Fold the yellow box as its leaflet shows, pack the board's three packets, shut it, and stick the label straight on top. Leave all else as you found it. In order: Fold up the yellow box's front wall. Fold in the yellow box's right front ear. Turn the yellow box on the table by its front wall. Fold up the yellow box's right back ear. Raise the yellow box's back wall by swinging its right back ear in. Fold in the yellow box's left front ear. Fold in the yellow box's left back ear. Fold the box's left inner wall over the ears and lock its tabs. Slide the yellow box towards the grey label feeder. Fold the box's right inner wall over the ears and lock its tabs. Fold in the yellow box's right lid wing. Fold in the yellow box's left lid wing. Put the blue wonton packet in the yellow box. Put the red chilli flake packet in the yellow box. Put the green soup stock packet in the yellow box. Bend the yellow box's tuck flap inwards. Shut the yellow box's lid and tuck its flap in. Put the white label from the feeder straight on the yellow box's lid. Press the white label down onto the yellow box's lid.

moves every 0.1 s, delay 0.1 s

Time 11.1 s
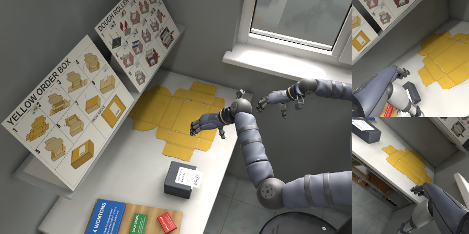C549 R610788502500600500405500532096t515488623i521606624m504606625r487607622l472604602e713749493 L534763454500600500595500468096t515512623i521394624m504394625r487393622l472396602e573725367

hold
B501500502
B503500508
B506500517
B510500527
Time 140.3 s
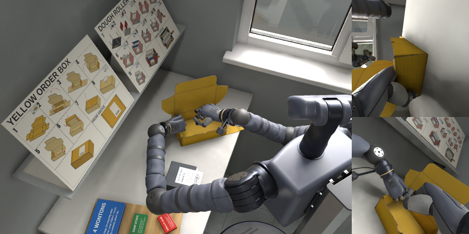C549 R528788488464592519430461560000t537563587i517558627m505547589r489544588l472548589e628799476 L501811504487564576401499484003t517467624i522448625m503450625r488451622l474450609e486779388

Rt494495497i500497499m500499494r500499494l503500489
R497501499t497497498i500498500r500500497l502500495 Lt498476491i499510496m502508496r501506497
R487504494500501500500 Lt498491498i500503499m501503499r500502499
R477508489l501500499 Lt500501500i500499500m500499500r500499500l500499500
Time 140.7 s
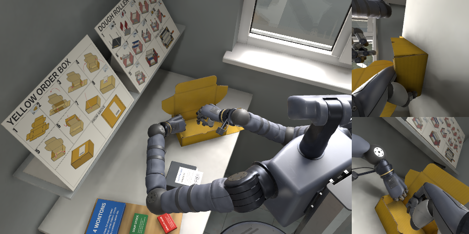C549 R528788488464592519430461560000t523546581i517548624m506543576r490540567l477539561e627799476 L501811504487564575401499484003t517467624i522448625m503449625r488451622l473450609e486779388

R472510486500501500500 Lt500502500i500498500m499498500r500498500l500497500
R473510487e482494497 Lt500503499i500497499m499497499r500496500l500496500
R477511491500501501500e487490507 Lt499503499i500496499m499496499r500496500l500495500
R482512496e492489510 Lt498504500i500492500m500490500r500490500l499490500
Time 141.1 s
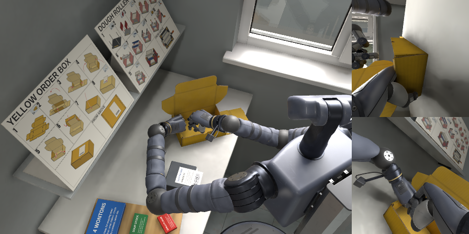C549 R516791482465592519431461561000t521544581i517548624m506543575r490540566l478539560e619798472 L501811504487564576401499484009t518470624i522445625m503447625r488448622l473447609e486779388

R486512499499500500500e495490510 Lt498501500r500493499l499490501
R489512501e497494505 Lt498497501i499496501r500493500
R494508502 Lt499496500m501499500l500496500
Lm501500500
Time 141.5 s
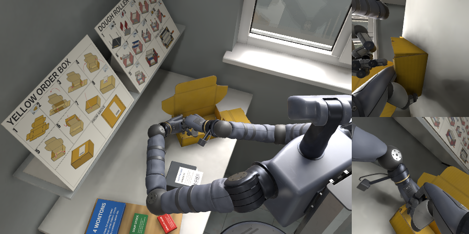C549 R510796480464591519432460561000t521544581i517548624m506543575r490540566l478539560e616794475 L501811504487564576401499484019t516472624i522438625m503438625r488439621l472437609e486779388

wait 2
R499501501 Lt499498500
Lr499500500
R499500500
R500499499
R500498498 Lt499498499
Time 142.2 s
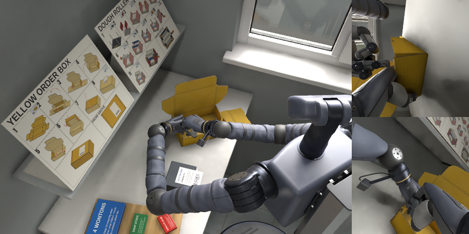C549 R510797480464591519432460561000t521544581i517548624m506543575r490540566l478539560e616794475 L501811503487564576401499484017t515470625i521438626m504438625r487438622l473435609e486779387

hold
Lt500498499
hold
Lt500497500
R498503502 L500510499
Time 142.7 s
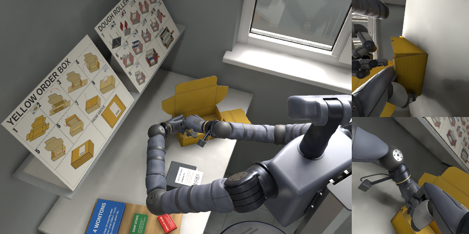C549 R510796480464591519432460561000t521544581i517548624m506543575r490540566l478539560e616794475 L501811503487564576401499484017t515469624i521438626m504438625r487438622l473435609e486779387

R497507503 L500513499
R496509503 L500516500
R497508503 L500518500
R498508502 L500520499503501502500
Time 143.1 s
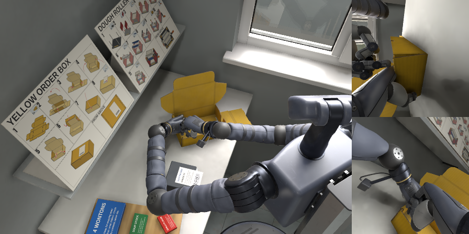C549 R509798480464591519432460561000t521544581i517548624m506543575r490540566l478539560e616794475 L501811503487564576401499484016t514469625i521438626m504438625r487438622l473435609e486779388

R499509502i500499500 L500522499
R498509502 L500522499t501498499
R498509502i500499500 L499522500
Lt502498499
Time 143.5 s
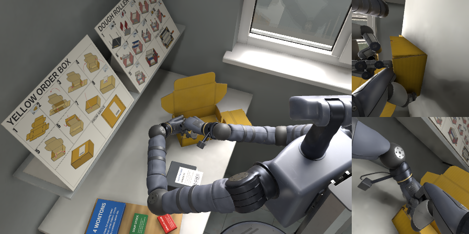C549 R509799480463591520432459561000t521544581i517548625m506543575r490540566l478539560e617795474 L501812503486564575401499483016t514469625i521438626m504438625r487438622l473435609e487779388

Lt502497499
hold
hold
R498500504 L499513498505503502500
R502491505i500497499 L499506497505504502500t502497500
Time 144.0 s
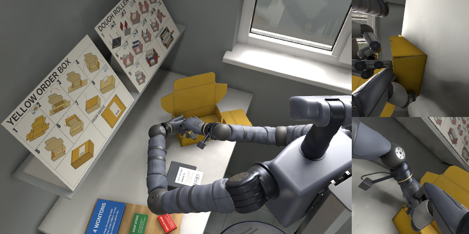C549 R509799480463591520432459561000t521544581i517549625m506543575r490540566l478539560e617795474 L501812503486565575401499483017t514469624i521438626m504438625r487438622l473435609e487779388

R513481506 L500502497506504502500e499501491
R527476506500501500500i500501500 L501498495506504501500
R537476508i500501500e521498516 L502498496
R539480510500499499500e526497518 L502500498503501501500
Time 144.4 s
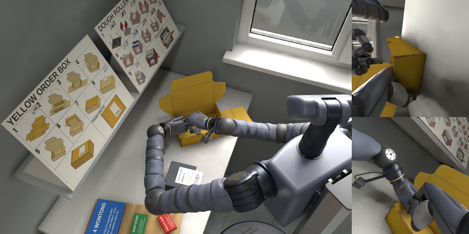C549 R515792482464591519432460562000t521544581i517547624m506543575r490540566l478539560e620794477 L501812502489564576401499487015t517468624i521438626m504438625r487438622l473435609e485778387

R532487511501493497500i500499500e527494519 L501500499500500501500t499500500
R524494511503488494500 L501500498497500500500
R520498511503485493500i500499500 L503498496491499499500t499501500
R520500512503484494500i500501500 L503496494486498499500t499501500
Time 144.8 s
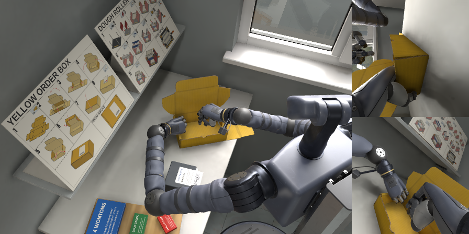C549 R530786487466592518425462554000t521544581i517547624m506543575r490540566l478539560e631792486 L501811501489565575401498487015t516467624i521438626m504438625r487438622l473435609e485778386

R520501512503484494500 L503496493483497500500t499501500
R520500512503484494500 L503496493483497500500t499496500i500505500m500504500r500505500l500503500
R520500512503484494500i500502501 L503496494484497499500t500495500i500506500m500505500r500506500l500504500
R520501512503484494500i500502501 L503497495486497499500i500506500m500505500r500506500l500504500
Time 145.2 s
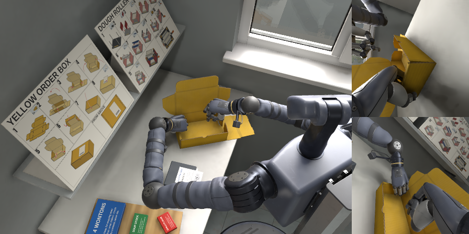C549 R538786491471594516412467535000t521544581i518546624m506543575r490540566l478539560e644786494 L502810498487579560401496485016t515468624i521438626m504438625r487438622l473435609e483772391

R520501512502484494500 L502498497492498500500i500504500m500505500r500506500l500504500
R520501512502485493500 Lt500500499i500501499m500505500r500506500l500504500
R520500512503485493500 Lm500506500l500504500
R520500511503484494500 Lt501486495i500508497m500502498r501503499l500507500
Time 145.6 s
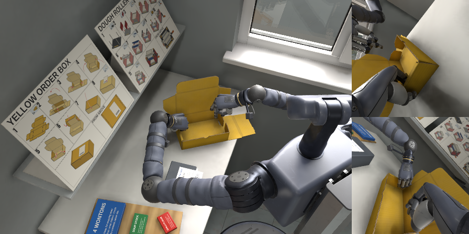C549 R548786498477596513403476508000t521544581i518548625m506543575r490540566l478539560e655778500 L503810496486588546402494482008t515466625i521443626m504444626r487446622l473441609e482770395

R520501511503484494500 Lt503472490i499515495m500504497r501504498
R520501512503484494500 L500500500t504464483i499519492m501506495r501505498
R520501512503484494500 Lt504466484m501507496
R518500511503486494500
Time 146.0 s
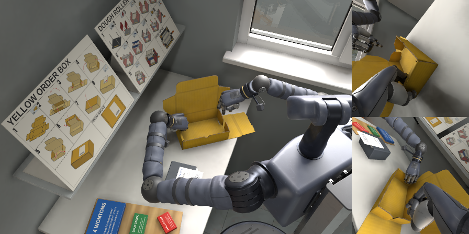C549 R556787502482597514402484486000t521544581i518548625m506543575r490540566l478539560e662771503 L503810496486588546402494482004t516464624i521444625m504445625r487448622l472447609e482770395

R511500506501491496500
Lt502467484i496519491r501506497
hold
hold
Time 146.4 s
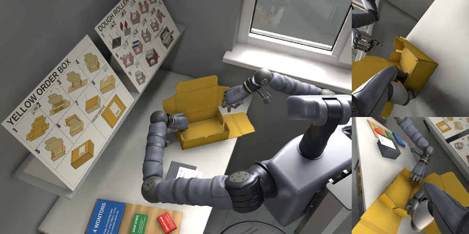C549 R562787506486598514405491469000t521544581i518548625m506543575r490540566l478539560e665768504 L503810496486588546402494482004t517464624i525445625m505446625r487448622l473448609e482770395

L500501499499500500500
Lm500505498r501505498
hold
R501500499 Li491518491
hold
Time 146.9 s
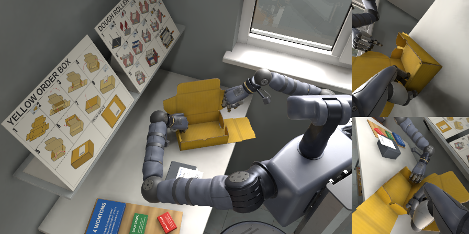C549 R562787506486598514405491469000t521544581i518548625m506543575r490540566l478539560e665768504 L503809496486588546402494482004t518465625i528447625m505447624r487448622l473448609e482770395

hold
Lr501506497
hold
Rt500500502i499503501
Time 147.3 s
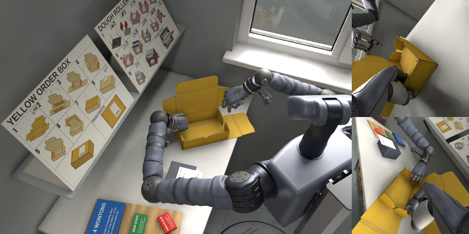C549 R562787506486598513405491469000t521544581i518548625m506543575r490540566l478539560e665768504 L503810496486588546402494482004t516464624i521445625m504446625r487448622l473448609e482770395

Rt499498518i498517504
Rt497481538i497534504
Rt495458540i498544500
Rt495448524i499539496l501500500
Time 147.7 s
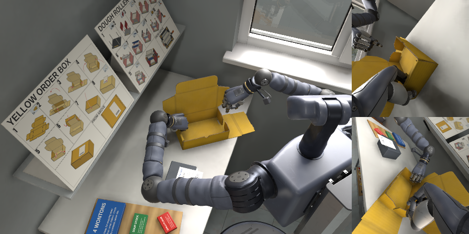C549 R562787506486598513405491469000t520541600i516564628m506543575r490540566l478539560e665768504 L503810496486588546402494482004t516464624i521445625m504446625r487448622l473448609e482770395

Rt497461506i500523496
Rt499482499i500513497
Rt500494498i501508497
hold
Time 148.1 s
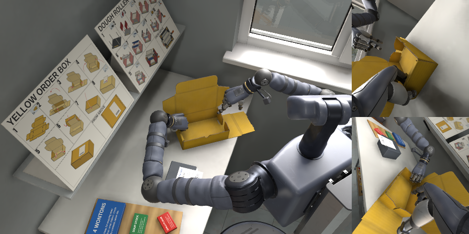C549 R562787506486598513405491469067t515490624i515601625m506543575r490540566l479539560e665768504 L503810496486588546402494482004t516464624i521445625m504446625r487448622l473448609e482770395

Lt501467484
Ri500504499
hold
hold
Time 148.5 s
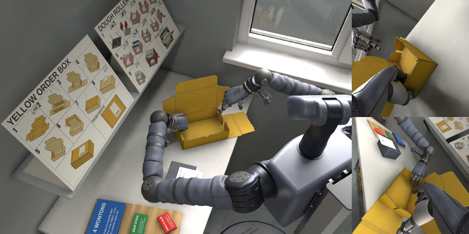C549 R562787506486598513405491469070t515488623i516603625m506543575r490540566l479539560e665768504 L503810496486588546402494482004t516464624i521445625m504446625r487448622l473448609e482770395

hold
R500502499499498500500t500508502i500496501 L498500492500498500500
R499505498498495500500t500515502i500488501 L496500483500496499500
R499506498498494500500i500488501 L495500480500495499500
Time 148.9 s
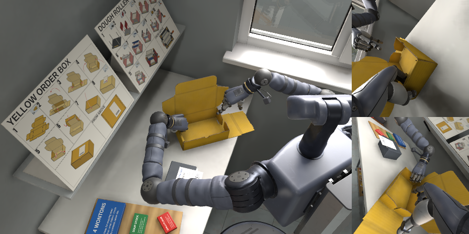C549 R562788505486598512406491467065t515492624i516601625m506543575r490540566l479539560e665768504 L503810494485588545402494480003t516464624i521445625m504446625r487448622l473448609e482770393

R499505497497494500500t500509500i500491499 L495500480500495500500
R499506498497494501500i499491489 L495500480500495500500
R499507499497494501500i500489484 L495500481500495500500t500468484i498521490m500505498
R500507500497494500500t500493499i500492493 L495500481500495500500
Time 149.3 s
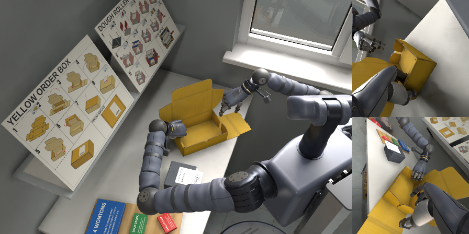C549 R562790504485599507410489459044t515505625i515584620m506543575r490540566l479539560e664770504 L500810485482588544404495472003t516463624i521444626m504446625r488449622l473448609e479769383

R501507500497494500500t500510500i501489495m500500497r500500498l500501498 L495500480500495500500
R502508500497494500500t500503497i500498494m500501500r501500500l500501500 L495500480500495500500i496522489
R504510502497495500500t500507490r500500501 L495500480500496500500
R509518507497497499500t500507482i500504496m500500501 L495501481500496500500
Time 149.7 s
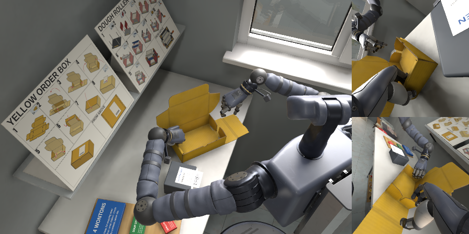C549 R562794504484599500414487451036t516508624i516575609m506544574r490540565l478539559e663771503 L498810476479588543407495465004t516464624i523444626m504446625r487448622l473448609e478767373

R514528513497499498500t501512492i501496498m500500499r500500499l501500499e510504496 L496500483500495500500
R519534517496500498500t499499498i500501500m500499500r500500499l501499500 L498500489
R521533518496500498500t500500497i500501500r500500501 L499500496
R513521512t500499494i499503501m500500501r500500501
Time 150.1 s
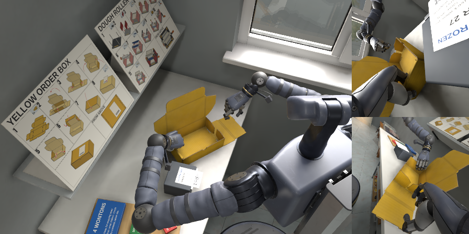C549 R569806510487599495414486450030t515515613i516576607m506543574r490540565l479539559e667774501 L496810470477588542409495460004t516463624i523444626m504446625r488448622l473448609e477764365

hold
R500500500
hold
hold
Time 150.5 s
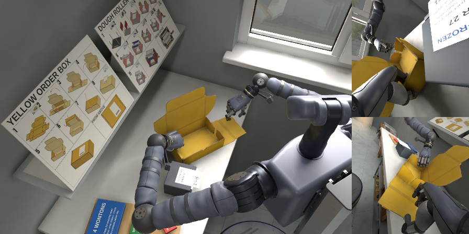C549 R571810512488599494414486450030t516516607i516578608m506544575r490540566l479539560e668775500 L496810470477588542409495460004t516463624i523444626m504446625r487448622l473448609e477764365

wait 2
L501499498
Lt499468485i497523489
L500499499
hold
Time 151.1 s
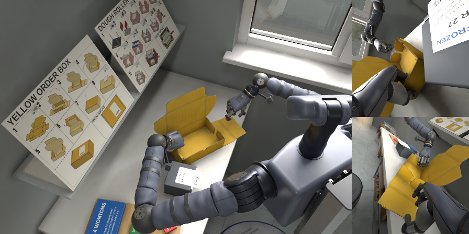C549 R571810512488599494414486450030t516516607i516578608m506544575r490540566l479539560e668775500 L497809469477588542409495460004t516463624i522444626m504446625r487448622l473448609e477763364

hold
Lt499474489i499518492m501504498r501504498
Lt500490497i500507498m500502500r500502499
Lt501501500i502499500m500499500r500499500l500499500
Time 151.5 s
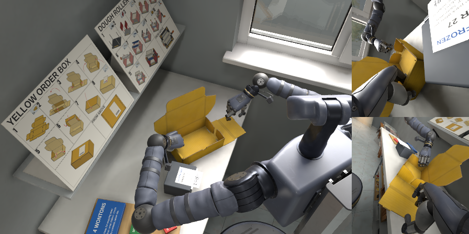C549 R571810512488599494414486450030t516516607i516578608m506544575r490540566l479539560e668775500 L496809469477588541408495460004t513464624i516444625m504445625r488448622l473448609e477763364

Lt502502500i503498500m500498500r500498500l500498500
Lt501503500i501497500m500497500r500496500l500496500
Lt500503500i500497500m500496500r500495500l500495500
Lt500510500i501490500m500489500r500487500l500485500
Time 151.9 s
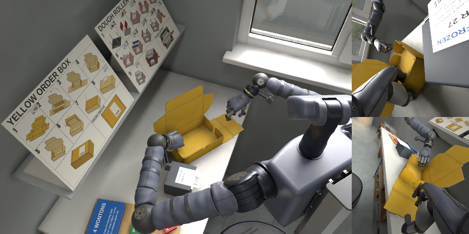C549 R571810512488599494414486450030t516516607i516578608m506544575r490540566l479539560e668775500 L496809469477588542409495460010t516467625i520441626m504443625r487445622l473445609e477763364

Lt500512500i501487500m500488500r500484500l499486501
Lt500509500m500489500r500487500l500490501
Li500495500r500493500l500492500
Lm500497500r500497500
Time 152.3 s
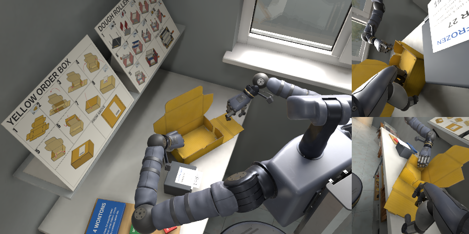C549 R571810512488599494414486450030t516516607i516578608m506544575r490540566l479539560e668775500 L497809469477588542409495460034t515478625i521428626m504430625r487429622l472430610e477763364

hold
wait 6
L501499499t500502500i501498500m500498500r500498500l500497500
L503490495499500500500t500507500i501493500m500492500r500493500l500492500e497491497
L506479490497499499500m500493500r500493500
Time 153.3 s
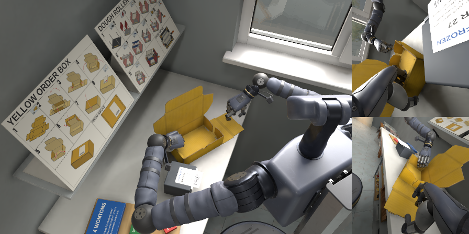C549 R571810512488599494414486450030t516516607i516578608m506544575r490540566l479539560e668775500 L497809469477588542409495460036t515479625i520428626m504428625r487427622l472426609e477763364

L509473488497499498500
L512474489496499497500
L520481499494497496500
L531490509492495493500
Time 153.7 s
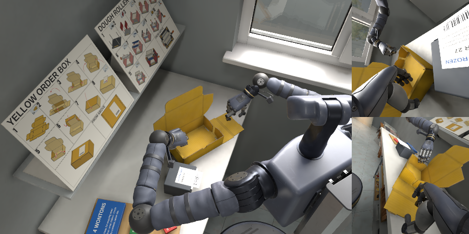C549 R571810512488599494414486450030t516516607i516578608m506544575r490540566l479539560e668775500 L500799464478590537409495459050t515485625i521421626m504421625r487420622l472418609e475758362

L537499517491493492500
L537506520490492491500
L525516515488495491500
L510525508486498491500
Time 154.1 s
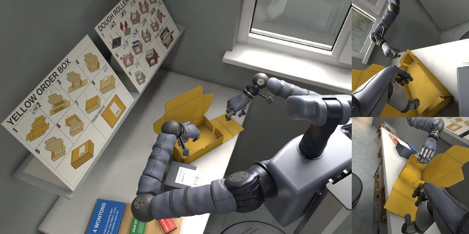C549 R571810512488599494414486450030t516516607i516578608m506544575r490540566l479539560e668775500 L514797469485596525412499452050t515485625i521421626m504421625r487420622l472418609e476763376

R499501500 L502530503488500493500
R499503501500499500500 L499531501492500495500
R499504501 L499529500496500497500
R500504501 L499525499
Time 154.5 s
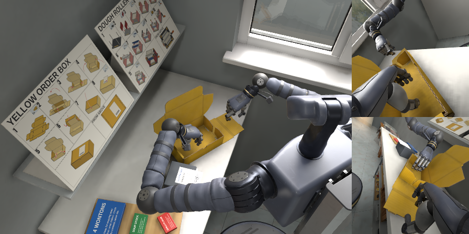C549 R571810512488599494414486450030t516516607i516578608m506544575r490540566l479539560e668775500 L519809472496600506414500449050t515485625i521421626m504421625r487420622l472418609e479769384

R500504501500499500500 L498522498
R499505502 L496524497
R497506503 L495526497i499499500
R496506504
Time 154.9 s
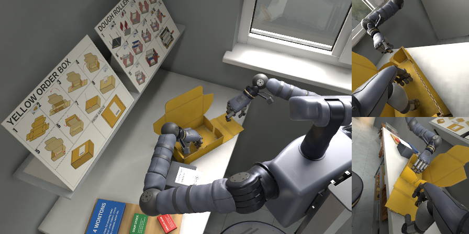C549 R572812512487599494415486449030t516516607i516578608m506544575r490540566l479539560e667775500 L519815472498600506414501449050t515486624i521421625m504421625r487420622l472418609e481771383

R496504504
hold
R497502503
hold
Lt501500501
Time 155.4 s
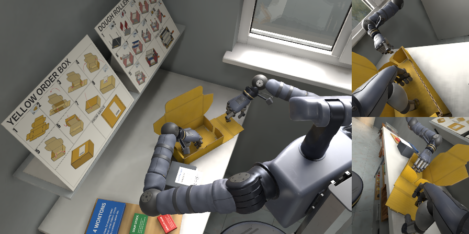C549 R571813513487599494415486449030t516516607i516578608m506544575r490540566l479539560e667776499 L519815472498600505414501449050t514486624i521420625m504421625r487420622l472418609e480771383

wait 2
R495502505
Lt501500502i500501501
R496502504
hold
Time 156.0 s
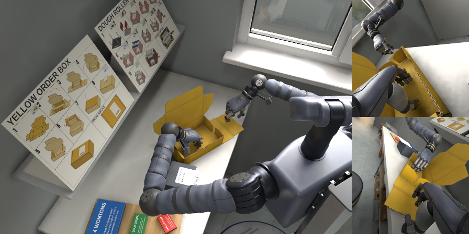C549 R571813513487599494415486449030t516516607i516578608m506544575r490540566l479539560e666776500 L519815472498600505414501449050t515485624i521420625m504421625r487420622l472418609e480771383

Lt501501501
R496502503
R496506503500498499500
R495516504500495499500
R495521505499494500500
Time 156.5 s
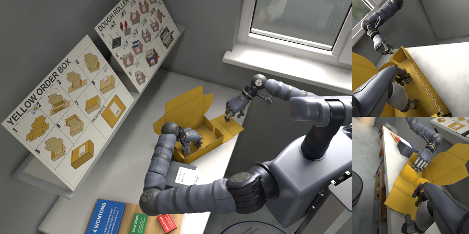C549 R571814513488599494416486448030t516516607i516578608m506544575r490540566l479539560e665776500 L519815472497600505414500449050t515485625i521421626m504421625r487420622l472418609e480771384

R495516503 Lt502501500
R495508502
R493505500500500499500
R491505498
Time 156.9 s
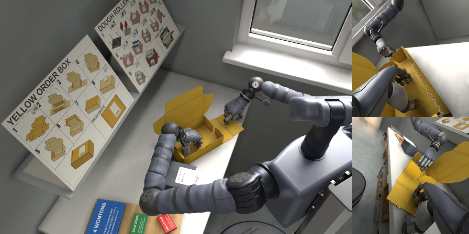C549 R570819514488599493419486444030t516516607i516578608m506544575r490540566l479539560e662778499 L519815472498600505414501449050t515486624i521421625m504421625r487420622l472418609e480771384

R489505497 Lt502501501
R490504497
hold
R492503498
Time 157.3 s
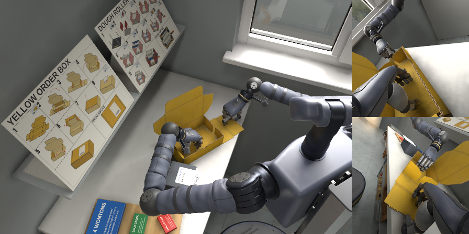C549 R568819513489599493418487444032t516514607i516578608m506544575r490540566l479539560e661778499 L519815472498600505414501449050t515486624i521421625m504421625r487420622l472418609e480771384

R493499498498500501500
R493495498498500502500 Lt502499501i500499500
R493492499497500504500t500504499
R492489498495500506500
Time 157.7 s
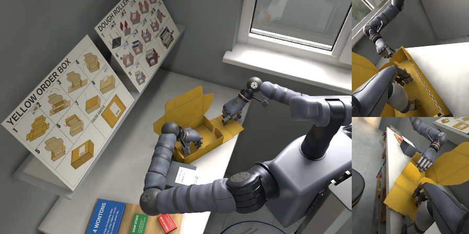C549 R568818512487599492419485444033t516513608i516578608m506544575r490540566l479539560e661778499 L519815472498600505414501449051t515487624i521422625m504421625r487420622l472418609e480771384

R492487498494500508500t500505498 Li500499501
R491485497493499509500t499506497
R490483496492499510500t499506497
R488482496491500511500 Li499498501
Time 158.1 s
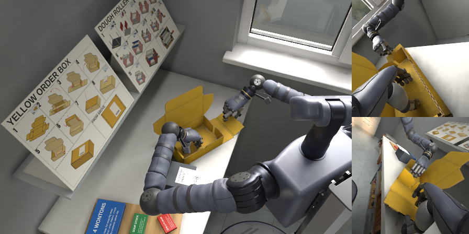C549 R567811512476596485421472445031t516514607i516578608m506544575r490540566l479539560e663779498 L519815472497600505414500449050t515486625i521421625m504421625r487420622l472418609e480771384

R487482495491500511500 Lt501499500
R486481495493500510500e499503498
R484480493494500509500
R481481492494500508500t500499500
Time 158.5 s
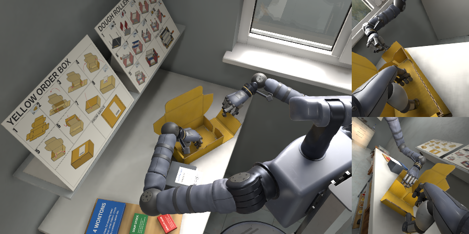C549 R563802509461589474427453449027t515519606i516578608m506544575r490540566l479539560e662781497 L519815472498600505414501449050t515485624i521421625m504421625r487420622l472418609e480771383

R479483490494500507500 Lt502500501
R478484490494500506500t501498501
R477487489495500506500t501498501 L496526498
R475490488496500505500t501498501
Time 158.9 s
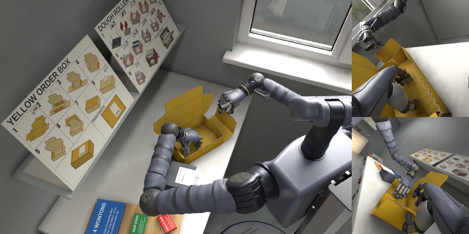C549 R555792503452581467433442454028t515518606i516578608m506544575r490540566l479539560e658783496 L519815471498600505414501449050t515485624i521420625m504421625r487420622l472418609e480771383

R473494486497500503500t500498500
R472498486498500502500 Li500499500
R472501486
R476502490500500499500 Lt503500501
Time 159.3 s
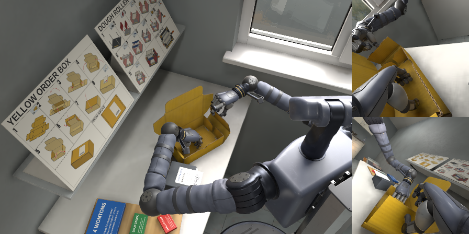C549 R546788497447577464437436456030t516516607i516578608m506544575r490540566l479539560e652785495 L519815472498600505414501449050t515485624i521420625m504421625r487420622l472418609e480771383

R488505498501500498500e496496502 Lt503501501i500500501
R504507508502501497500t500499500
R520508518504501496500
R529508524506500495500
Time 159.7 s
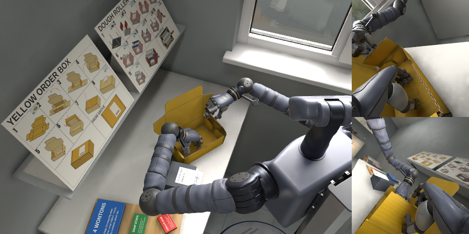C549 R541789494449579466435438455030t516515607i516578608m506544575r490540566l479539560e649784495 L518815472498600505414501449050t515485624i521420625m504421625r487420622l472418609e481771384

R531509526509500495500
R532508525512501496500
R535505523514501497500
R538501524515501498500t500501500
